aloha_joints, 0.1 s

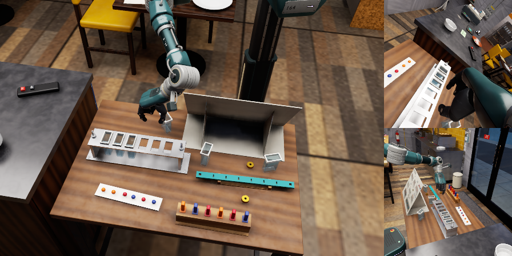R joints 53 85 -71 95 54 -94 123, 386 -572 239, -2 1 -100, -32 -95 0, 25, tips 15 19 124, 15 74 126, 6 44 74, -10 40 66, -21 39 60. Torso joints 878. Base. Camera 1177 -608 1099, -64 14 -75, 18 98 4
[0.933, 1.477, -1.242, 1.661, 0.941, -1.633, 2.143, 0.26, 0.015, 0.019, 0.124, 0.015, 0.074, 0.126, 0.006, 0.044, 0.074, -0.010, 0.040, 0.066, -0.021, 0.039, 0.060, 0.878, 0.000, 0.000, 0.000]

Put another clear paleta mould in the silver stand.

[0.934, 1.457, -1.235, 1.695, 0.943, -1.676, 2.187, 0.34, 0.015, 0.013, 0.124, 0.015, 0.080, 0.126, 0.006, 0.044, 0.074, -0.010, 0.040, 0.065, -0.021, 0.039, 0.059, 0.878, 0.000, 0.000, 0.000]
